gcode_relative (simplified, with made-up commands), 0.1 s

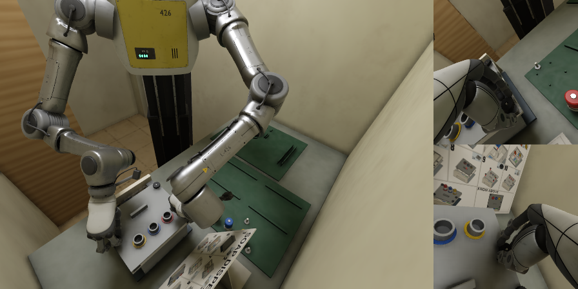R 623 -157 131, 1 0 -100, 99 -12 1, 10, tips 17 38 133, 26 62 134, -1 68 135, -12 47 60. L 583 54 131, 0 0 -100, 87 50 0, 32, tips 15 -27 134, 25 -74 135, 6 -77 135, -11 -43 71. Base. Camera 924 49 752, -72 18 -67, 19 98 6

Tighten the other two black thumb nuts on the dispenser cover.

T1 G91 G1 X0.0 Y0.0 Z0.0 A0.0 B0.0 C0.0 S0.4
T1 M100 (thumb) -0.9 -0.5 0.8
T2 G91 G1 X0.0 Y-0.7 Z0.1 A-0.3 B0.3 C-0.1 S25.3
T2 M100 (thumb) 0.1 -1.4 0.0
T2 M100 (index) -0.1 2.0 0.1
T2 M100 (middle) 0.0 1.0 0.0
